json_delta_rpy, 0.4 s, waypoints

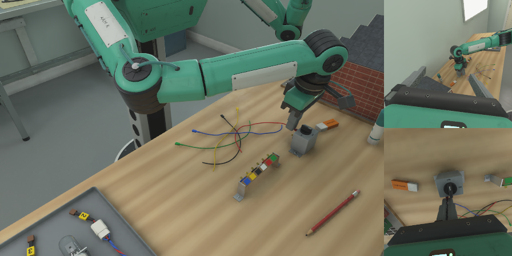R 626 10 902, -15 1 -99, 9 -100 -2, 3. L 493 252 1203, 68 -68 -28, -72 -55 -42, 110. Camera 928 -536 1377, -61 46 -64, 62 78 -3

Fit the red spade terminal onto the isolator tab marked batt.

{"right": {"position": {"x": -1.4, "y": -0.1, "z": 1.1}, "rotation": {"roll": 0.2, "pitch": 0.4, "yaw": 0.0}, "grip": 0.16}, "left": {"position": {"x": -1.5, "y": 0.2, "z": 0.1}, "rotation": {"roll": 0.1, "pitch": -0.1, "yaw": 0.0}}}
